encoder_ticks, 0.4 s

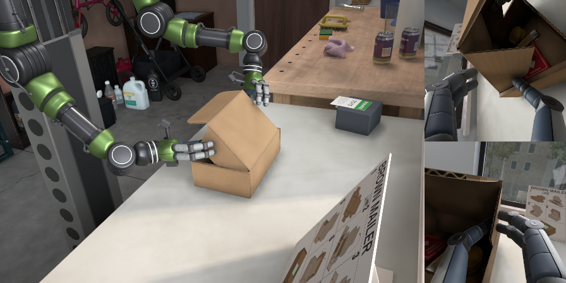R joints 2 -10 62 114 -57 -60, 513 -124 131, 98 16 14, 12 -96 26, 0, tips 0 -7 143, 12 11 146, -12 7 143. L joints 8 8 74 30 -86 -65, 560 109 134, 40 -83 -39, -44 20 -88, 60, tips 0 39 145, 12 -38 146, -12 -38 147. Torso joints 790. Base. Camera 884 -858 607, -39 78 -49, 91 40 -8
2068,1936,2759,3348,1405,1362,0,0,-7,143,12,11,146,-12,7,143,2139,2140,2893,2394,1070,1314,60,0,39,145,12,-38,146,-12,-38,147,790,0,0,2048

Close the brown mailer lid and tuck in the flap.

2067,1938,2756,3346,1407,1360,3,0,-10,143,12,13,146,-12,10,143,2148,2153,2844,2395,1095,1288,60,0,40,146,12,-38,146,-12,-38,147,790,0,0,2048
